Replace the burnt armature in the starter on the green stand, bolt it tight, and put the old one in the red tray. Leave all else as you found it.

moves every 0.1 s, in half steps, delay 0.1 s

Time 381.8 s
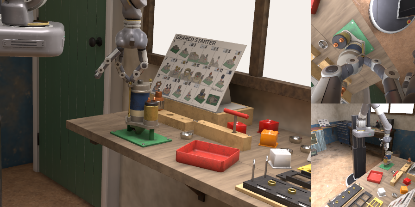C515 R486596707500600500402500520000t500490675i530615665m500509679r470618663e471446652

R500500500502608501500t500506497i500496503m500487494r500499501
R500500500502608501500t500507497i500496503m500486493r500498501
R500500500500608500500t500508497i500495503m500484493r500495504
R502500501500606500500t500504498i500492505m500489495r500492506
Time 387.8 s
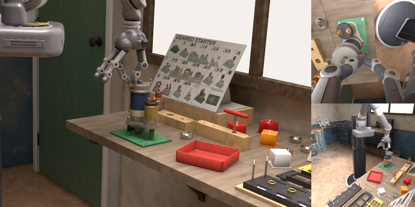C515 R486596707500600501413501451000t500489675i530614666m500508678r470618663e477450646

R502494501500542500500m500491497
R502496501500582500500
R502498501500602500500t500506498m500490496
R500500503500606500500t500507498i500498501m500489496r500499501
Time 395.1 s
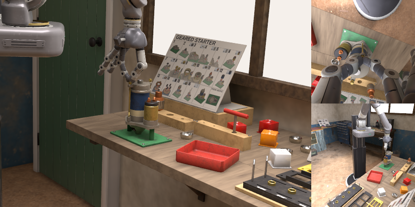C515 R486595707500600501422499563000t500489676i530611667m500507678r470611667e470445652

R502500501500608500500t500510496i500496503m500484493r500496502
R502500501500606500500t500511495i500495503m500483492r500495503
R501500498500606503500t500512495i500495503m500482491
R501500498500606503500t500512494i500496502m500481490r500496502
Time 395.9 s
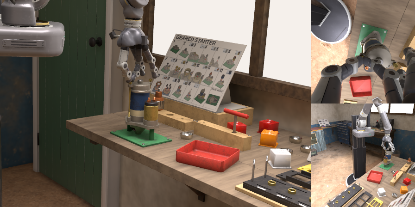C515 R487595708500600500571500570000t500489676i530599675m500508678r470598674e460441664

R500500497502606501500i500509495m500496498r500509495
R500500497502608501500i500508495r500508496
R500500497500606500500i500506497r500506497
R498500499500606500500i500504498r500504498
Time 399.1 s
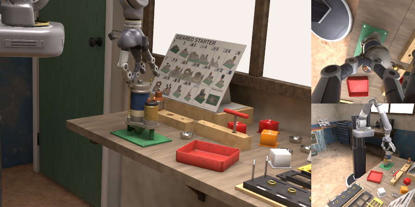C515 R487596708500600500549500587000t500488676i530614666m500507677r470614666e462442663

R498512499500390500500
R498512499500388500500
R498512499500388500500
R498512499500390500500
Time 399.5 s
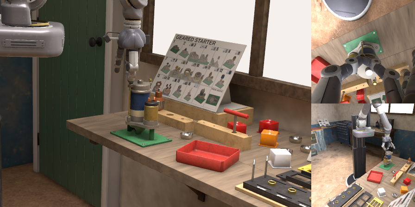C515 R486596708500600501467499594000t500488676i530614666m500507677r470614666e467444657

R500512497500390500500
R500512497500390500500
R500512497500390500500
R500512497501392498500
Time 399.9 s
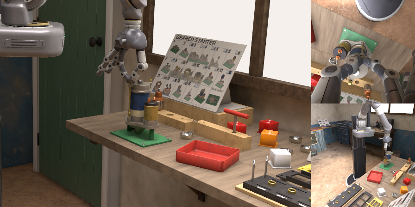C515 R486596707500600501404500530000t500488676i530614666m500507678r470614666e474448649

R500512497501394498500
R501512498498394499500
R503512497498412499500e533528476
R501512498500452500500e527522481
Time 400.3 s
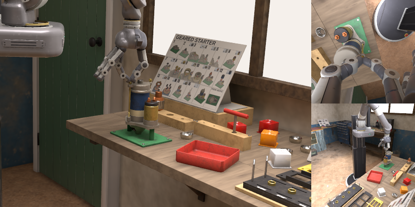C515 R486596707500600500407501462000t500488676i530614666m500507677r470614666e477450645

hold
hold
R501502498
R501496498500506500500
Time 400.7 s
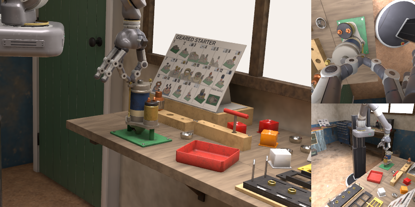C515 R486596707500600501412500452000t500488676i530614666m500507678r470614666e479452642

R500496500500542500500r500501499e476480522
R499496502500580500500
R499498504500600500500t500506498r500500499
R502500504502606501500t500507497i500499501m500490496r500499501
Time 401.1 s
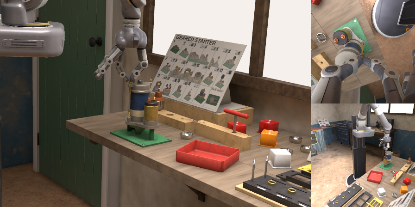C515 R486595707500600500400500503000t500489676i530614666m500508678r470614665e474448648

R504500501502606501500i500498501m500489495r500497502
R502498501499606502500t500508497i500497502m500488495r500496503
R500500503499606502500t500509496i500497502m500487494
R502500501500608500500i500496503m500485493r500496503
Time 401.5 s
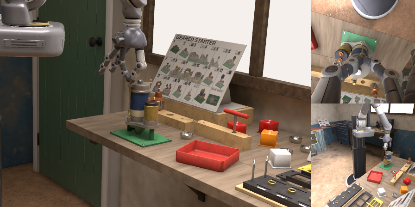C515 R486595708500600500427500568000t500489676i530612667m500507678r470611667e470445652

R503500500500606500500t500508496i500493504m500487494r500493504
R501500498500606500500t500502499i500492505m500496498r500492505
R502500501502606501500i500496502r500497502
R500500500502606501500i500501499r500501499
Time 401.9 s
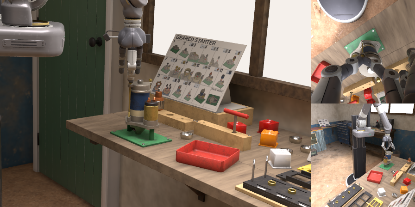C515 R487595708500600500501500600000t500489676i530605672m500508678r470604672e465443658

R503500500500606500500i500504498m500496498r500504497
R503500497499606502500t500502498i500505497r500504497
R501500498502606501500r500504498
R501500498500608500500r500503498
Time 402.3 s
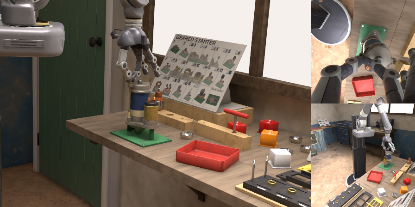C515 R487595708500600501581500558000t500488675i530609669m500508678r470608669e458441665

R500500497500606500500t500502499i500501499
R500500497500606500500i500501499
R500500497500606500500m500497499
R500500497500606500500
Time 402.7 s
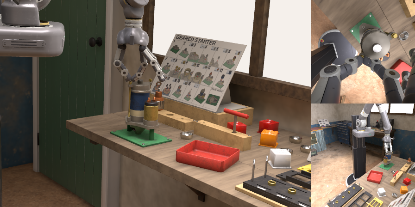C515 R487595707500600500599500489000t500488675i530609668m500508678r470610668e454440670

R497500497502606501500
R498500499502606501500
R498500499500606500500t500502499
R498500499500606500500
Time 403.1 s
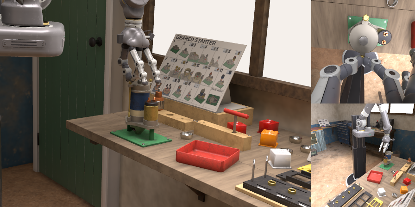C515 R487595707500600501559501419000t500488675i530610668m500508678r470610668e449440675

R497500500500606500500
R498502499500602500500
R498508499500564500500
R500516500500516500500
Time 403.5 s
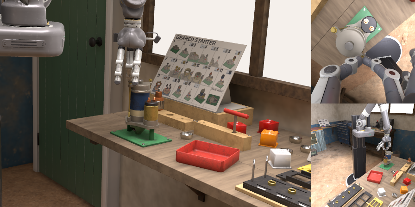C515 R486596707500600501483501401000t500488675i530610668m500508678r470610668e443441682

R503512500500460500500t500504498i500501499m500494497r500501499
R503510500498414499500t500504499i500502499m500493498r500502499
R503510500498394499500t500505499i500503498r500503498
R502508501500390500500m500493498
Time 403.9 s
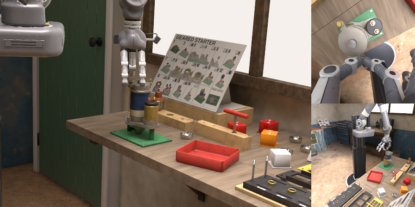C515 R487596707500600501533501406000t500488675i530612667m500507677r470612667e447441679

R502510501500390500500i500502499r500502499e537504471
R502510501498388499500t500504499m500494498e536506473
R502510501498388499500t500505499m500492498e533506476
R502510501500390500500
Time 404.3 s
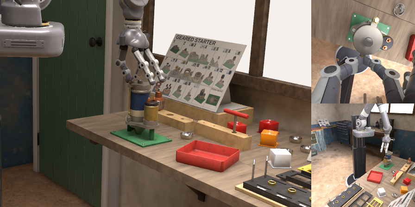C515 R487596707501600501588500452000t500489675i530614665m500507677r470614665e451441674

R502510501500390500500
R502510501500390500500
R499510502498390499500
R499510502498390499500
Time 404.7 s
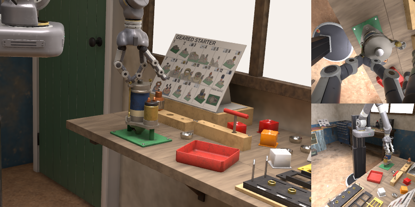C515 R487596707500600501595499532000t500489675i530614666m500507678r470614665e457441668

R500512500500390500500
R500512500500390500500
R500510500500390500500
R500512500500390500500
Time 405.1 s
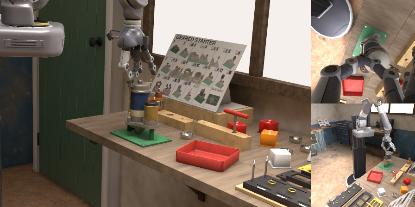C515 R487596708500600501530499595000t500489675i530614666m500507678r470614665e463443661

R498512499498388499500
R498510499498388499500
R498510499500390500500
R500512497500390500500
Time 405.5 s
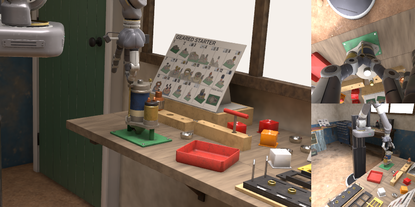C515 R486596708500600500449500586000t500489675i530614666m500507678r470614665e468445655

R500512497500390500500
R501510498500390500500
R501510498500394500500
R500512500500394500500
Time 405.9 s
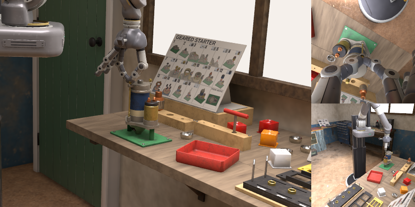C515 R486596707500600501402500521000t500489675i530614666m500507678r470614665e473447649

R501512498500394500500
R501510498500396500500
R501510498500428500500
R500512500500468500500
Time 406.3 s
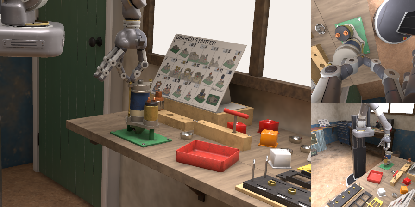C515 R486596707500600501411500454000t500489675i530614666m500507678r470614665e477450644

hold
hold
R500502500
R500494500500506500500
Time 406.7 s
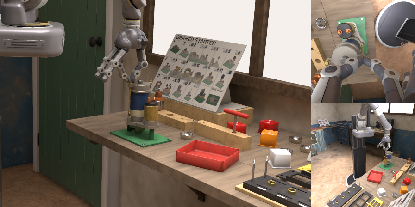C515 R486596707500600501413500451000t500489675i530614666m500507678r470614665e478450644

R500496503500542500500
R500498503500580500500m500492496
R502498501500598500500t500506498m500490496
R502498501500602500500t500507497i500498501m500489495r500498501
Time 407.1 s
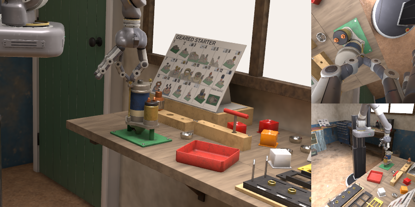C515 R486595707500600500400500501000t500489676i530614666m500507678r470614665e474448647

R502500501502604501500t500508497i500497502m500488495r500497502e483488520
R500500503502604501500t500508497i500496503m500487494r500496503
R502500501500604500500t500509496i500496503m500486493r500496503
R502498501499604502500t500510496i500495503m500485493r500495503
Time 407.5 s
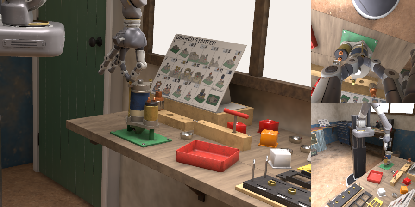C515 R486595707500600501432500573000t500489676i530610668m500507678r470610668e469445653

R502498501502604501500i500497502m500484492r500497502
R503500500500604500500t500511495i500497502m500483491r500497502
R501500498499604502500t500511495i500496502m500481491r500496502
R500500500502604501500t500512494m500480490
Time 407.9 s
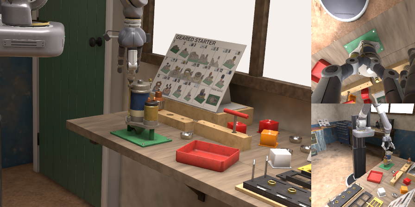C515 R487595708500600500496500600000t500490676i530607670m500507678r470607670e465443657

R503500500500604500500t500513494i500497502r500496502
R501500498500604500500i500495502m500478489r500495502
R501500498502604501500t500508496i500491504m500485493r500491504
R500500497502604501500t500502499i500491504m500495498r500491504
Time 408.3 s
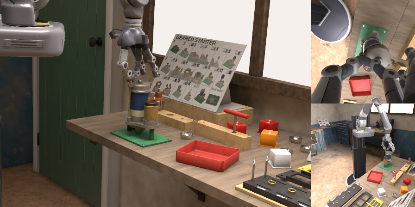C515 R487595708500600501570499571000t500490675i530601673m500507678r470601673e460441663

R500500497500602500500t500501499i500497501m500497498r500497502
R500500497499604502500t500501499i500506497r500506497
R500500500500604500500i500510495r500510495
R501500498500604500500i500511495r500511494e482498519
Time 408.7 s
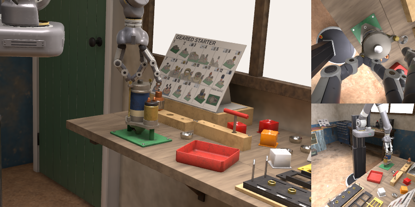C515 R487595707500600500600500498000t500488675i530599674m500508678r470598674e455440669

R500500497500604500500i500508496r500508496
R500500497500604500500i500505497r500506497
R496500499500604500500i500503498
R497500500500602500500
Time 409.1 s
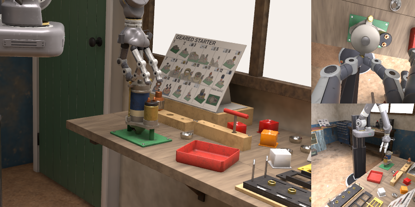C515 R487595707500600500568500426000t500488675i530608669m500508678r470609669e450440674

R498500499500602500500t500501499m500497499
R498502499500598500500r500500499
R498508499500564500500
R500516500500518500500
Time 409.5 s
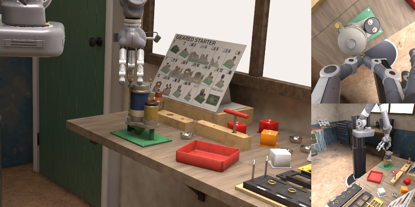C515 R486595707500600500497500400000t500488675i530610668m500508678r470609668e445441680

R503514500500462500500t500504498i500502499m500494497r500502499
R503508500500416500500t500504499i500503498m500493497r500503499
R503508500500394500500r500503498
R503508500501392498500i500502498m500492498r500502499
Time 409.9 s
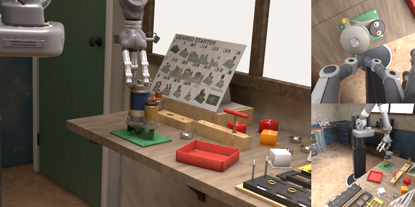C515 R487596707500600501535501406000t500489674i530612667m500508677r470612667e447441679

R502508501501392498500t500505500
R502510501498392499500t500504500m500493498
R502510501498392499500t500505499m500492497
R502510501500392500500
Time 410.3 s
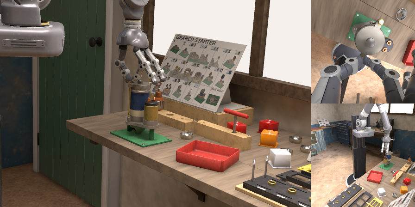C515 R487596707501600501596500471000t500489675i530613666m500508678r470614666e453440672

R502510501500392500500
R500510503498394499500e536510475
R500510503498394499500e535512474
R500510503500392500500e532512477
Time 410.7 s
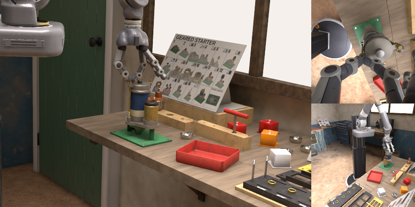C515 R487596707501600500587499549000t500489675i530613665m500507678r470614666e459441665

R499510502500392500500
R499510502500392500500
R499510502500392500500
R499510502500392500500
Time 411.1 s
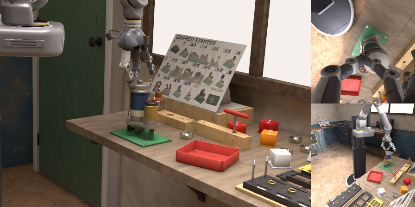C515 R487596708500600501533499594000t500489675i530613665m500508678r470614666e463442661

R497510500500392500500
R497510500500394500500
R498510499500394500500
R498510499500392500500
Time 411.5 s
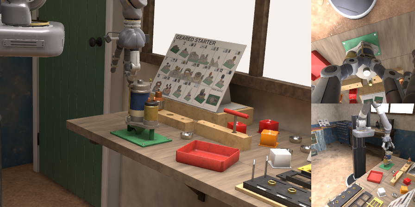C515 R486596708500600501455500589000t500489675i530613665m500508678r470614666e468445655

R498510499500392500500
R500510497500392500500
R500510497500392500500
R501510498500394500500
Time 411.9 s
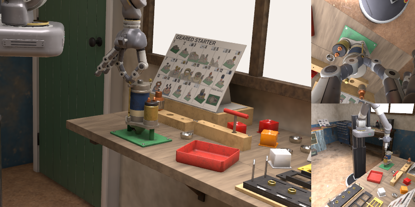C515 R486596707500600500402500518000t500489675i530613665m500508678r470614666e475448648

R501510498500396500500
R501510498501400498500
R501510498500432500500
R501510498500474500500
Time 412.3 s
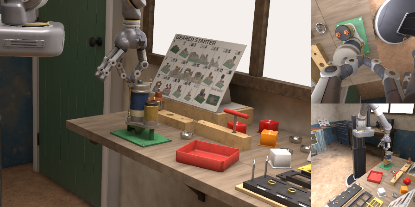C515 R486596707500600501412500453000t500489675i530613665m500508678r470614666e478451644

R500510500500494500500
hold
hold
R500498500
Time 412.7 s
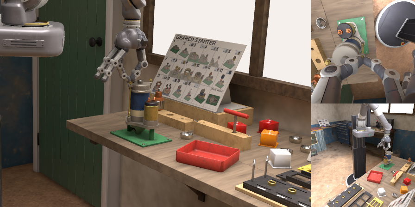C515 R486596707500600501413501451000t500489675i530613665m500508678r470614666e478451643

R500482500500500500500
R506474505500516500500t500505499i500501500m500492497
R514474512500538500500t500506498i500500501m500491496
R521482518500560500500t500507498i500498501m500489496r500499501
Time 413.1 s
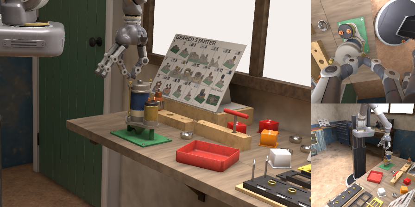C515 R487592708500600501408500460000t500489676i530615665m500508678r470614666e476449642

R525488523500574500500t500507497m500488495r500498501
R522490521502568501500t500508497i500499501m500487494
R514492514502552501500t500509496i500497502m500486493r500498501
R508496506500530500500t500508497i500492505m500487494r500494504
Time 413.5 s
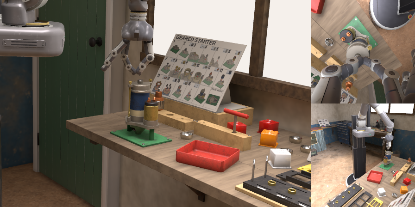C515 R492589712500600501400500510000t500489676i530613666m500508678r470611667e474447646

Rt500502499i500494504m500495498r500492505
Ri500496502m500496498r500494504
Rt500501499i500499500r500499500
Ri500501499m500496498r500503498
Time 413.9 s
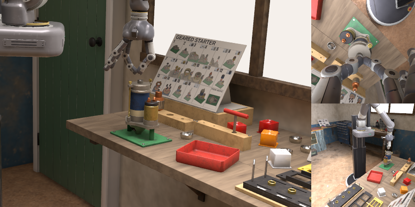C515 R492589713500600501402500518000t500489676i530605671m500508678r470605671e474447647

Rt500493502i500501499m500504501r500501499
Rt500472509i500495503m500530508r500495503
Rt500446509i500489506m500558507r500488506
Rt500431500i500486507m500563502r500486507
Rt500450496i500489505m500548495r500489505
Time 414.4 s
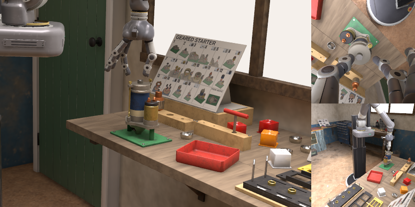C515 R492589713500600501402500518067t500456685i530600674m500546687r470599674e474447647

Rt500468493m500528495
Rt500480493m500520494
Rt500486495
R500500500500502500500t500494497i500496501m500503497r500497501
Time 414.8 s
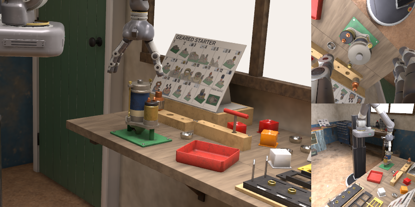C515 R492589713500600501402500518153t500411678i530591678m500589680r470591678e474447647

R503504503500512500500t500507498i500488500m500491498r500488500e506506499
R505506504500524500500t500510499i500487500m500489499r500488500
R505510504499532502500t500509498i500489499m500490499r500489499
R505510504499536502500t500508499i500489500m500489500r500489500
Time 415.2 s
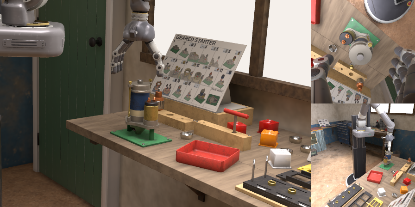C515 R493590713500600501405500530138t500418677i530579678m500579678r470579678e474448647

R506512505500542500500t500507500i500488500m500488500r500488500
R508514506500546500500t500507500i500488500m500488500r500488500
R505520507500542500500t500507500i500488500m500489500r500488500
R506526505500536500500t500507499i500488500m500488500r500488500
